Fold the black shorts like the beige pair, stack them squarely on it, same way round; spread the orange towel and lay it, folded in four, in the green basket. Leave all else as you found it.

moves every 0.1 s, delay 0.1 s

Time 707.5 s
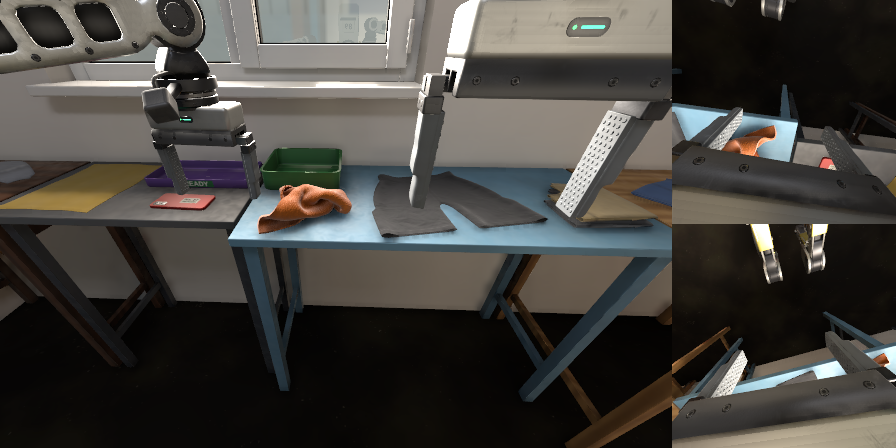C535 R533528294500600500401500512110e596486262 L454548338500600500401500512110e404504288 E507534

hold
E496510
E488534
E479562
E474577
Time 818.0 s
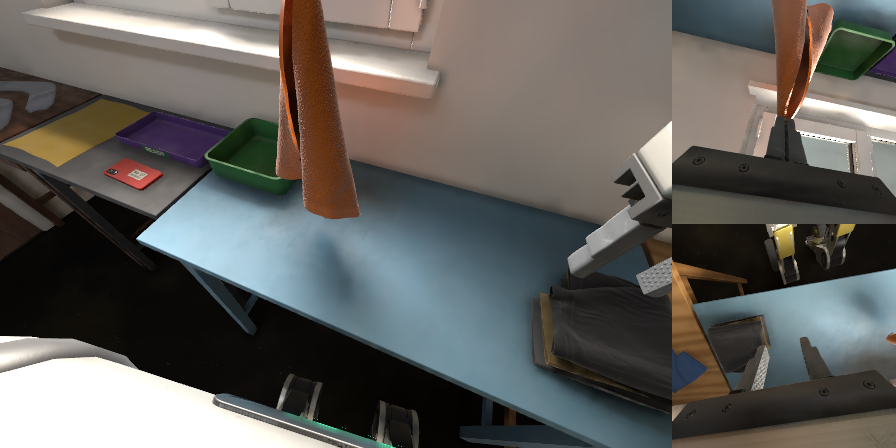C552 R562553275500600500405500532044e624507238 L491503330528573563409499542002e410492298 E514552

L487499489498508501500
L487499488498508500500
L487499488498508501500
L487500488498508501500
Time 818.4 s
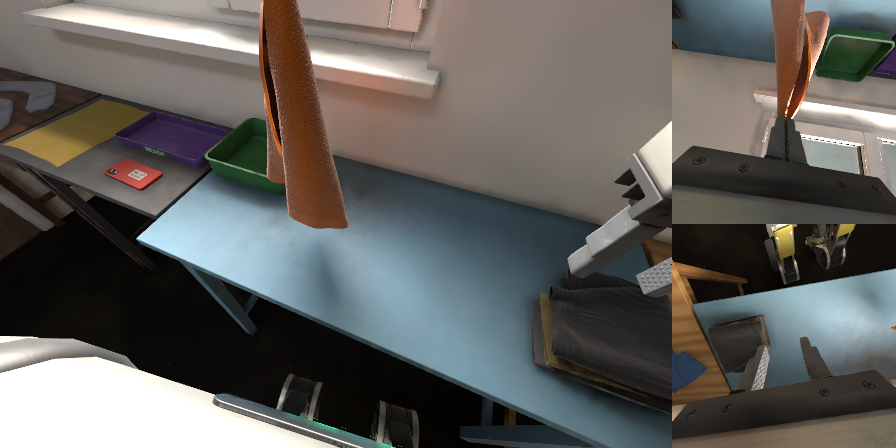C552 R562553275500600500405500532044e624507238 L484503324535575556415500553002e402497295 E514552

L488500488499508501500
L488501488499508501500
L488500488499508501500
L488500489498508501500
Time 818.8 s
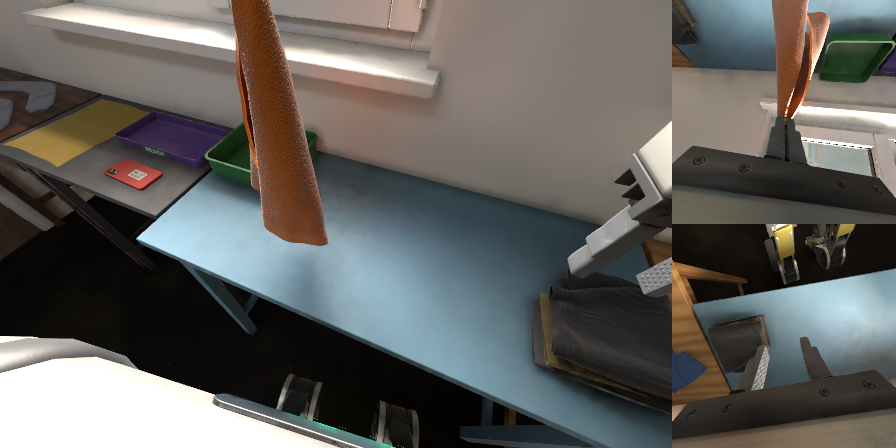C552 R562553275500600500405500532044e624507238 L480503320540576551421500562002e398500292 E514552

L488500489498508501500
L489501489499508502500e489506491
L490501489499507502500e489504490
L490500489499507501500e491506492
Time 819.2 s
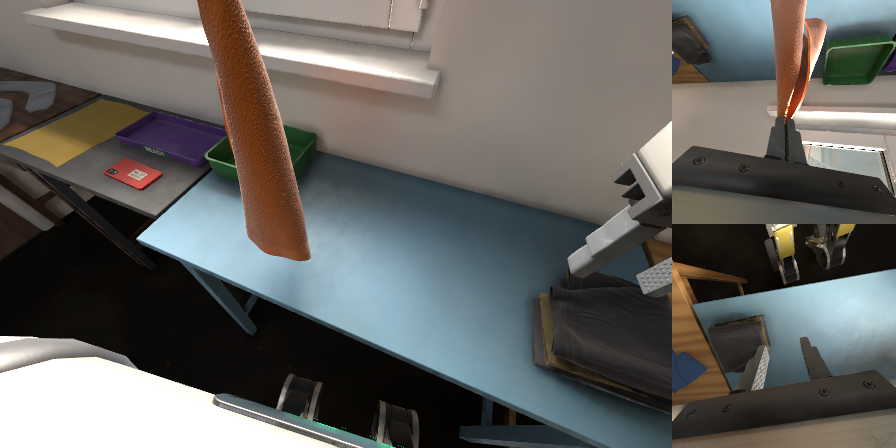C552 R562553275500600500405500532044e624507238 L475503315544578545429499571002e393503289 E514552

L490501490499507501500e492507494
L491501491499506501500
L492501492499505501500
L493501492499505501500
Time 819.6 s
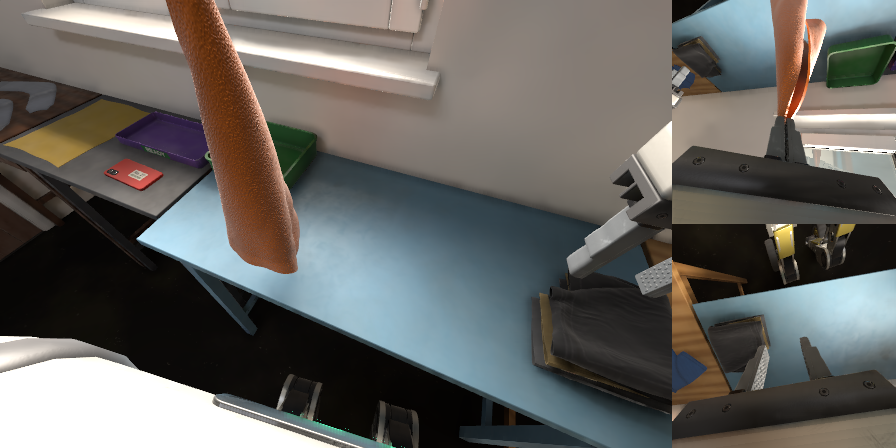C552 R562553275500600500405500532044e624507238 L471504311547579540436500577002e390506286 E514552

L494501493499505500500
hold
L499500498
hold
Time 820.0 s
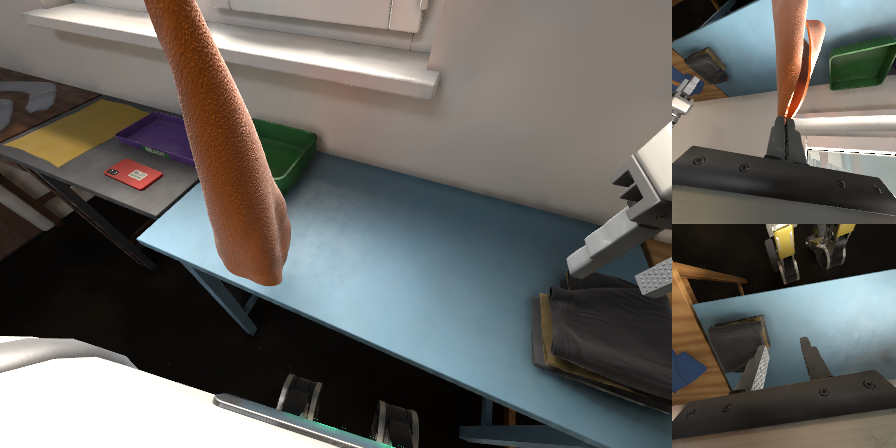C552 R562553275500600500405500532044e624507238 L469504308549579536440500580002e388508284 E514552

hold
hold
L500501501
L502506502
